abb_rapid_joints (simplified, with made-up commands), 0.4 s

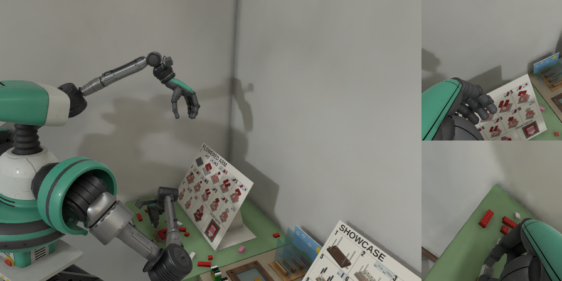R joints 25 45 -37 114 61 -61 -21, 428 -102 44, 1 3 -100, 48 88 4, 3, tips 15 33 124, 16 58 126, 7 44 65, -10 41 57, -21 41 52. L joints 125 -11 -81 36 111 -79 26, 510 -197 500, -27 -22 -94, -82 57 10, 45, tips 15 -17 124, 21 -77 125, 4 -77 125, -13 -77 122, -28 -80 109. Torso joints 267. Base. Camera -427 -862 878, 79 47 -38, 52 -85 3
T_ROB_R: MoveAbsJ [25.3,44.9,-37.2,113.6,61.1,-61.4,-20.9], v10, fine, tool0;
T_ROB_R: g_MoveTo 3.4;
T_ROB_R: Set_thumb [14.9,32.9,124.3];
T_ROB_R: Set_index [16.4,58.4,125.9];
T_ROB_R: Set_middle [6.5,44.1,65.0];
T_ROB_R: Set_ring [-9.6,41.0,57.2];
T_ROB_R: Set_little [-21.4,40.5,52.0];
T_ROB_L: MoveAbsJ [124.7,-11.4,-81.3,35.6,111.4,-78.7,26.0], v10, fine, tool0;
T_ROB_L: g_MoveTo 44.9;
T_ROB_L: Set_thumb [15.2,-17.1,124.3];
T_ROB_L: Set_index [20.8,-77.1,124.9];
T_ROB_L: Set_middle [3.7,-76.8,125.0];
T_ROB_L: Set_ring [-12.9,-77.4,121.7];
T_ROB_L: Set_little [-27.9,-79.6,109.4];
Set_torso [267.3];
Set_base [0.0,0.0,0.0];

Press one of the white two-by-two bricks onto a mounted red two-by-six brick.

T_ROB_R: MoveAbsJ [19.6,51.8,-33.1,115.4,64.7,-57.1,-22.6], v150, fine, tool0;
T_ROB_R: g_MoveTo 0.0;
T_ROB_R: Set_thumb [16.1,45.8,120.5];
T_ROB_R: Set_index [18.1,45.9,121.7];
T_ROB_R: Set_middle [6.5,44.6,63.3];
T_ROB_R: Set_ring [-10.4,42.7,56.0];
T_ROB_R: Set_little [-21.4,41.2,51.0];
T_ROB_L: g_MoveTo 45.1;
T_ROB_L: Set_thumb [15.1,-17.2,124.3];
T_ROB_L: Set_index [20.8,-77.6,124.8];
T_ROB_L: Set_middle [3.7,-76.7,124.9];
T_ROB_L: Set_little [-28.0,-79.3,109.3];
Set_base [0.1,0.0,0.0];
